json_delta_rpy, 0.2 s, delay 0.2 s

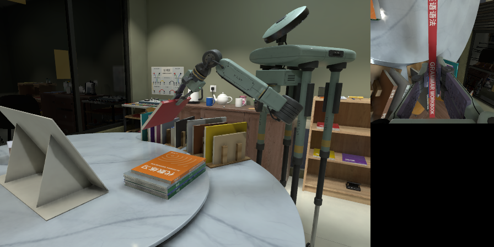R 760 -14 261, 37 -57 -73, 40 -61 68, 12. Base. Camera 1203 956 379, -44 -88 -21, -90 45 1

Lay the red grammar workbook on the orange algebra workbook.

{"arm": {"position": {"x": 3.9, "y": 44.2, "z": -19.7}, "rotation": {"roll": -5.9, "pitch": -3.8, "yaw": 0.0}, "grip": 0.00}}
